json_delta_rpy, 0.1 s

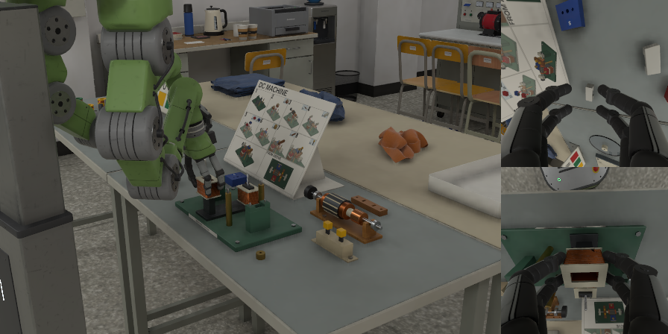R 382 -9 905, 20 -4 -98, 20 98 0, 53, tips 18 -34 146, 18 34 146, -18 34 146, -18 -34 146. L 584 284 949, 42 7 -90, -85 38 -37, 38, tips 18 27 146, 18 -27 147, -18 -27 147, -18 27 147. Base. Camera -551 -1173 1488, 64 69 -34, 72 -69 -2

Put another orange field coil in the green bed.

{"right": {"position": {"x": -0.3, "y": -0.2, "z": -2.6}, "grip": 0.30}}
